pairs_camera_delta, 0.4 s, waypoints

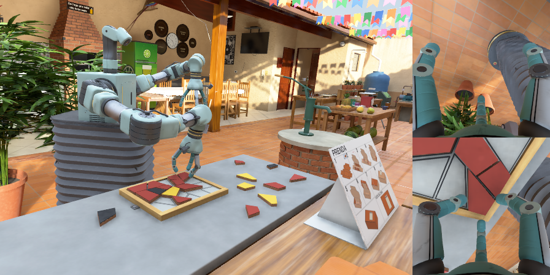R -86 134 1183, -26 92 28, -65 -38 65, 58, tips 0 -37 147, 32 18 147, -32 19 147. L -67 -177 1608, -6 97 22, 19 23 -95, 142, tips 0 82 147, 71 -41 147, -71 -41 147. Base. Camera 454, 6 -97 -23

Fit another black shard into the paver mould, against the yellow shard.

R: position x=+4 y=-57 z=-13 rotation rx=-3.8 ry=+2.4 rz=-11.1 grip=+1 thumb thumb_x=+0 thumb_y=-1 thumb_z=+0 index index_x=+0 index_y=+0 index_z=-1 middle middle_x=+0 middle_y=+0 middle_z=+0 | L: position x=+0 y=+0 z=+0 rotation rx=+0.1 ry=+0.0 rz=+0.0 | base forward=+0 left=+0 turn_left=+0.0
